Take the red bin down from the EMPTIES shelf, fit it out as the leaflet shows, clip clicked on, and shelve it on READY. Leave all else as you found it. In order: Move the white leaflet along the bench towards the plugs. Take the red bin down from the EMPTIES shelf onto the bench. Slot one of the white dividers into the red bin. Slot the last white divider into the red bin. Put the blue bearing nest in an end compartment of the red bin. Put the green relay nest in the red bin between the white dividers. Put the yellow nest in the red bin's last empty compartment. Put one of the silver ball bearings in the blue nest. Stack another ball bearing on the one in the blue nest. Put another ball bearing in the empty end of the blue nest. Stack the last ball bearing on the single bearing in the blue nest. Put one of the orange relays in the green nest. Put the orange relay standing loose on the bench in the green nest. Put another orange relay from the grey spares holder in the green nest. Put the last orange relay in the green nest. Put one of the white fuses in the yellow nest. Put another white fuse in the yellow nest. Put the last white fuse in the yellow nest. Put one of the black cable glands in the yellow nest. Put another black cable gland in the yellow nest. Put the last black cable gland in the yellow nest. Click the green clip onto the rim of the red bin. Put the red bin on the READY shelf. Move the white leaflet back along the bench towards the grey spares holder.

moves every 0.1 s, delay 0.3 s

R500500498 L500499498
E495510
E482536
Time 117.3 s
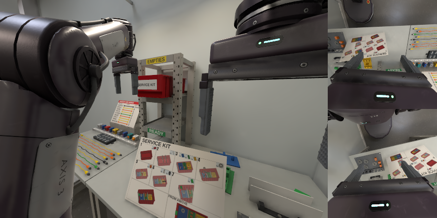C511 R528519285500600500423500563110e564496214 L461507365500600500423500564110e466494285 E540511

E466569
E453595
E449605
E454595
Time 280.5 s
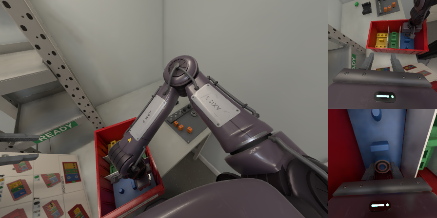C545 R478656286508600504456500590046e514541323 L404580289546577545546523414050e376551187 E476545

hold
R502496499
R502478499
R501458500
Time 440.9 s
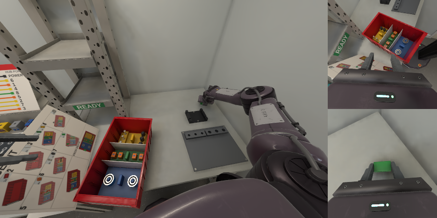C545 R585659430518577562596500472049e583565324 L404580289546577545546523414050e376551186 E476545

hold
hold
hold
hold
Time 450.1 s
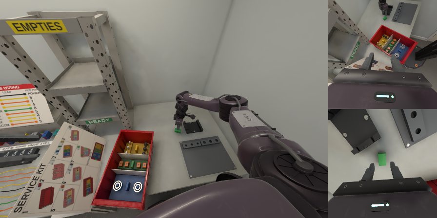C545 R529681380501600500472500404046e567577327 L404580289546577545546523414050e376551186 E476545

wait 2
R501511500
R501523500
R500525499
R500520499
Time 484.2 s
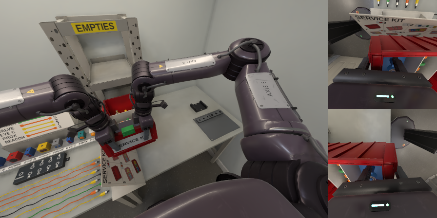C544 R474613325489599486543492410061e552532336 L447613313517599498461508592060e388532263 E476545

R490502525e505493497 L489502525505499502500e499492494
Re506493497 L489504524505499502500e499492494
L490506523
R491507524
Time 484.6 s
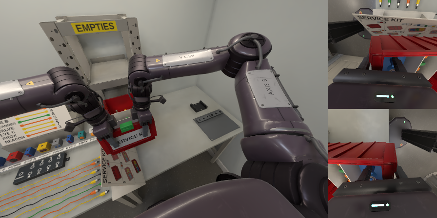C544 R474609327491598483543489410061e550529336 L446610315518598495461512591059e390529264 E476545

hold
hold
hold
hold
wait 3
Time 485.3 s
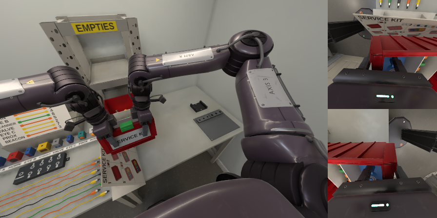C544 R474609327491598483543489410061e550528335 L446609315518598494461512591058e390528264 E476545

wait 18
R491506524 L490505524
R491504524504501502500 L490504523
R491502524 L490502523505499501500
R490501523504500502500 L490501523504499501500
R490500522503500502500 L490499523503500501500e499492494
R491499522502501502500e505490495 L490498522503500500500e500489493
R491498522502501501500e504486494 L491497522503499500500e500489493
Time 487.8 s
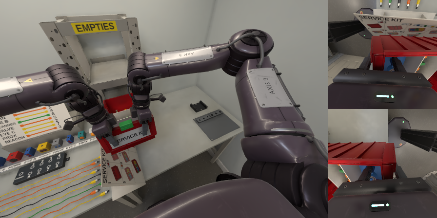C544 R474607327492598482543487410059e549527335 L446608315519598494461513591056e390527264 E476545

R491497522503500501500e504488494 L491497522503499501500e501490494
R491498522503500502500e505490495 L491498522502500501500e500492495
R491499522502500502500e504490495 L491499522502500500500e499494495
R491500522502500501500e504490495 L491500522e498494493
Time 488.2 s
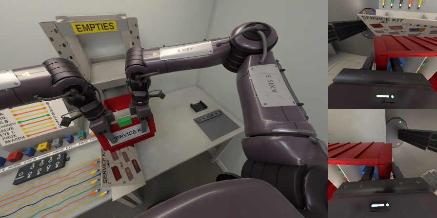C544 R474604327493597478542483411047e548524333 L446604315520597490461517590044e392524263 E476545

R491502522503501501500e505492495 L491502522503500501500e499493493
R491504522e506494497 L491504522e499492493
R491505522504500502500 L491505521504500501500e498493492
Le496496492
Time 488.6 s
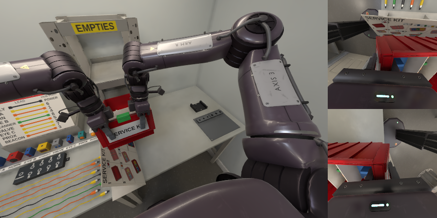C544 R473600327495597475542480412032e547520331 L446600315522597487462521590031e394521264 E476545

hold
hold
R492508520 L492508519
L492507519
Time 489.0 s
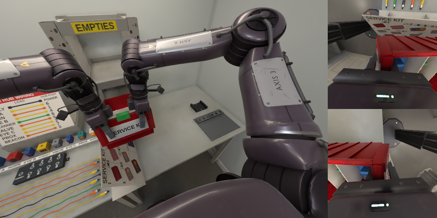C544 R474599327495597475542479412032e546518330 L446599315522596486462522590030e396518263 E476545

R493507519 L493507518
R493506517 L493506516
R494505516 L494505515
R494504514 L494504513
R495503513 L495503512
R495502512 L495501511
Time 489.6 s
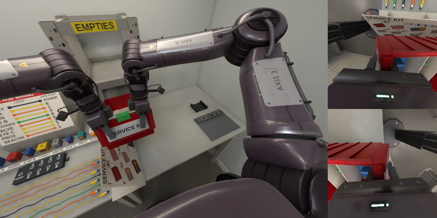C544 R474599326495597475542479412032e547518329 L446599314522596486462522590030e396518261 E476545

R495500512 L495499511
R495498512 L495498511
R495497512 L495496511
R495496512 L495495511
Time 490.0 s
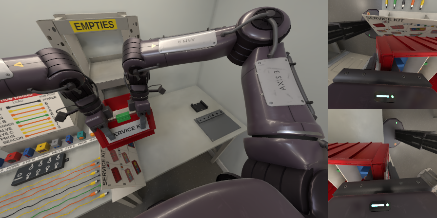C544 R475598324495597474542479412032e549517327 L447599312522596486462522590031e396517258 E476545

R495495512 L495494511
R495494511505500503500 L495494511
R495493511e504492495 L495493510
R495493510e503490494 L496493509
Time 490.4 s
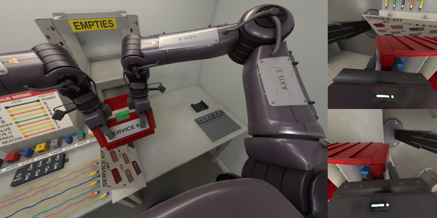C545 R475596324495596474542478412033e550516324 L448597311522596485461523589032e398516256 E476545

R496493509e504490494 L496493508e500492493
R496493508e504491494 L496492507e501490492
R497493507e504493495 L497492506e501490492
R498493506 L498493505e501491492
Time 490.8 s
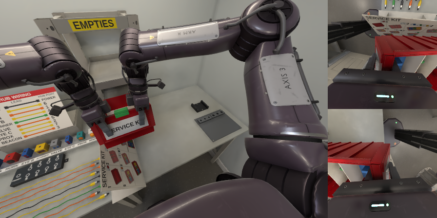C545 R474593325495596474541478412035e549514322 L447594313522596485461523589034e399515255 E476545

R498494505 L498493504
R498494504 L498494503
R498495503 L498495502
hold
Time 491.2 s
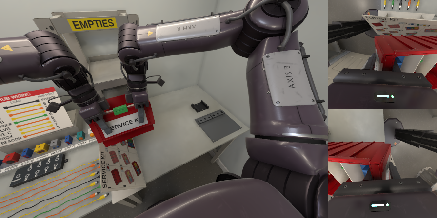C545 R474590326495596474541478412038e550511319 L447591313523596485461523589036e402511253 E476545

R499497502 L499496501
hold
hold
hold
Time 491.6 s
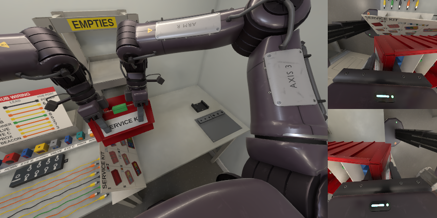C545 R474589326495596474541478412038e550510318 L446590313523596485462523590037e402510252 E476545

R500497501
R500496500 L500496499
R500496498 L500495497
R501495496 L501495495
R502494495 L502494494
R503493494 L502493494
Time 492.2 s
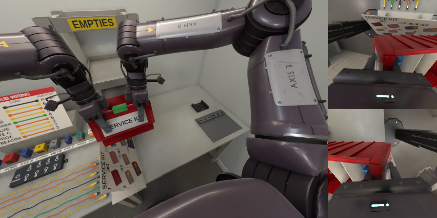C545 R474589325495596474541478412038e550510318 L447590313522596486461522590037e402510251 E476545

R503493494 L502494494
R503494495 L502494494
R502495496 L502495496
hold
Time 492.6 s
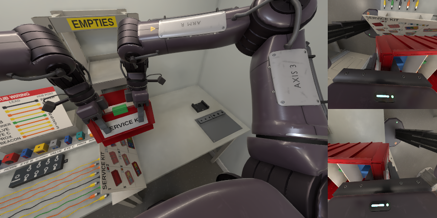C545 R475588323495597475542479411031e552510317 L448589311522597486461521590030e402509249 E476545

R501493499 L500494499
R501493500505499503500 L500494499506500502500
hold
hold
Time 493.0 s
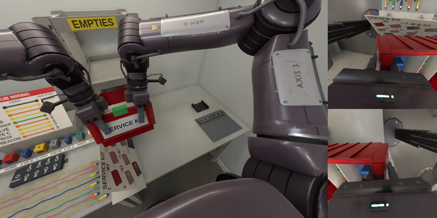C545 R475588322495597475541479411030e553509317 L448588310522597486461522590029e401509249 E476545

R500496499 L499496499
R500497502 L498497501
R499497504 L498497504
R498498506 L497498506
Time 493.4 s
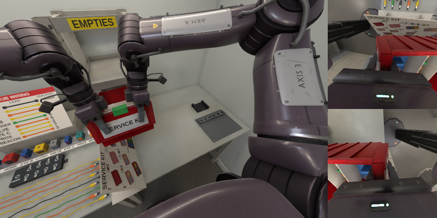C545 R476587322494597476542480412030e554509316 L448587310522597488461520590029e401509248 E476545

R498499508505500503500 L496499507505500502500
R497500509 L496500508
R497503511 L496502510505500503500
R496506512 L495505511
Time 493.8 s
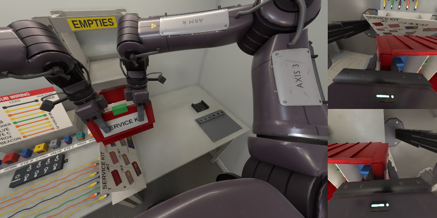C545 R475587324494597475542480411030e552509317 L447588311522597487461520590029e402509249 E476545

R495508513505499503500 L495508513
R495510514 L494510513505500502500
R495510513505499503500 L494509512505500503500
R496509511 L495508510
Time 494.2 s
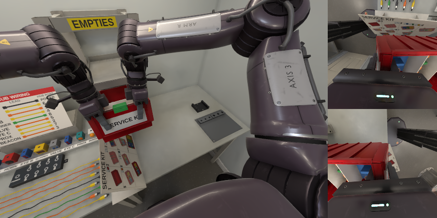C545 R473590329493597476542481411030e550511318 L446590316521597488460520590029e404510252 E476545

R497507509505500503500 L496507509
R497506508e491504501 L496506508e505503508
R497505508503499502500e489503501 L496505508504500501500e507503509
R497505508e489504501 L496505507503500501500e505505509
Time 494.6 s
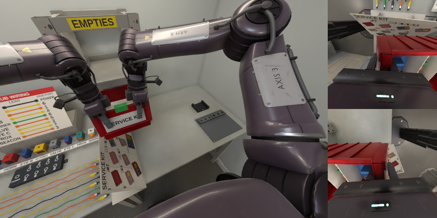C545 R471596334492597477543482411029e547514319 L443596322520597489460518590029e406513256 E476545

R497504507e491504502 L496504507e505505508
R497503507e493504502 L496503506e504504506
R498502505e494503501 L497502504e503503505
R499501503e495503501 L498501503e502503504
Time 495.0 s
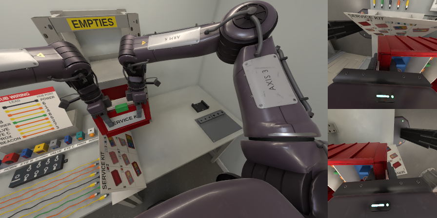C545 R469600338492597476543481412025e542515320 L441600326520597488460519590024e408515260 E476545

R500499502504500502500e496502501 L499500501e502502503
R500498501504500502500 L499498500504501501500e502501503
hold
L500497499
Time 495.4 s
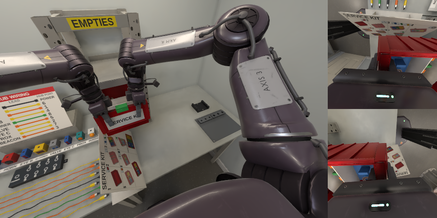C545 R468602341492597477543482411024e541517321 L440602329520597489460518590023e409516262 E476545

hold
hold
R500497500 L499498500
R499499501 L499499501504501501500
R498501504504499503500 L498501503505501502500
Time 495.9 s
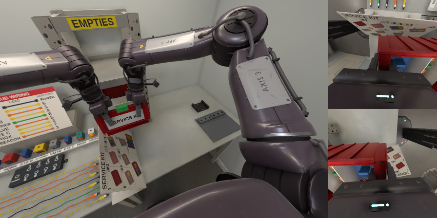C545 R467603342492597477543483411023e540517321 L440603329519598489460518590023e409516262 E476545

R498503506505499503500 L497503506
R496505509506499503500 L496505509506501502500
R495506511506499503500 L495506510506500502500
R494508513507499503500 L494508512507500503500
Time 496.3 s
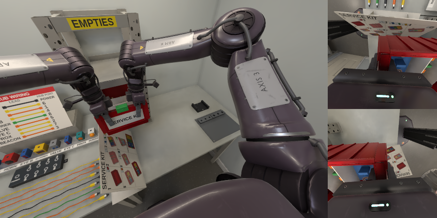C545 R467604343491597479543484411023e540518321 L439604331519598491460516590023e409517262 E476545

R494510514507500504500 L493510514507501503500
R493511515507500504500 L492511516507501503500
R492512517508499504500 L492512516508501503500
R492513518508499504500 L492513517508500503500
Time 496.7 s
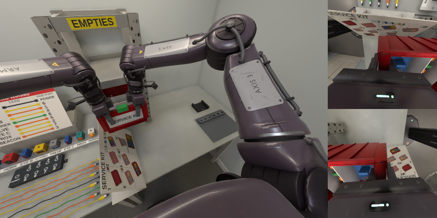C545 R464609349489598484543490410023e538520322 L437609336516599496459510591023e409520264 E476545

R492512518508499504500e488511503 L491512518508501503500
R491510518507499504500e486510502 L491510519507501503500
R491507519506499503500e484512501 L491507519506501503500
R491503519505499503500 L491503519
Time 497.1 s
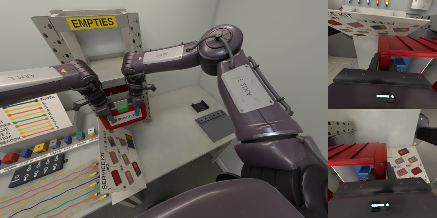C545 R460616357486599491543498410023e535525324 L433617344513599503459502591023e410524267 E476545

R492499518 L491499518
R493497517 L492497517e516519515
R493497515 L493497514
R494498512504499502500e481516498 L494498511504500501500
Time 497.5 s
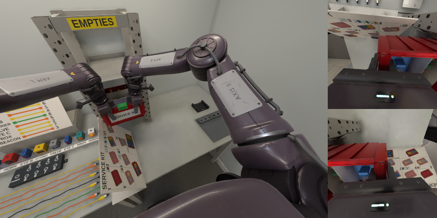C545 R456620366484599495543502410023e529529324 L429621353511599507459498591023e414529272 E476545

R496497509e483516498 L496497508
R498496505 L498496505
R499496502 L499496502
R500498499 L500498499
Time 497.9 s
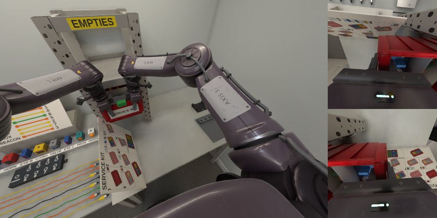C545 R453621372483598495543503410023e522534323 L426621360511599508459498591023e419535276 E476545

R501500498 L501499498
R501501497 L501501497503501502500
R501502497503499502500 L501502497
R501502497 L501502497
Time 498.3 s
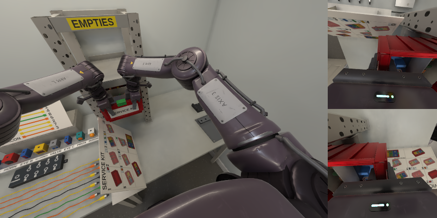C545 R452622374483598496543503410023e520536322 L425622361511599508459497591023e421536277 E476545

R501500497502499501500 L501500497
hold
hold
R501501497500499500540 L501501497500501500540
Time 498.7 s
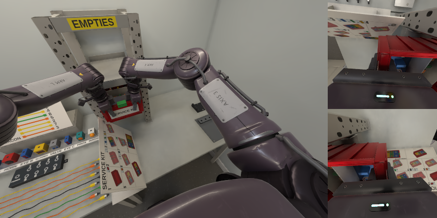C545 R453624374482598497543505410023e522537324 L425624361510599510459495591023e420537277 E476545

R501501497500499500540 L501501497500501500540
R501501497501499500540 L501501497500501500540
R501501497501499500540 L501501497500501500540
R501501497501499500540 L501501497500500500540
R502500498500499500540 L501500497500500500536
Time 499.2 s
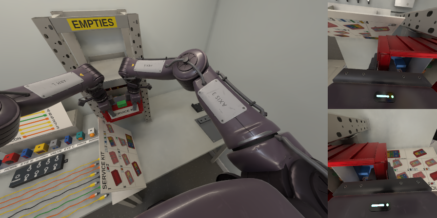C545 R452624374482598497543505410023e520537324 L425624362510599510459495591023e420538278 E476545

R502499498500500500529
hold
hold
L500499497
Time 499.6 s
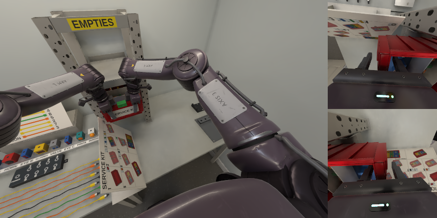C545 R452624374482598497544505410061e520537324 L425624362510599510459495591063e420538278 E476545

R504493497 L500493495
R507481494 L500481491
R509471492 L500470488
R510465492 L500465487
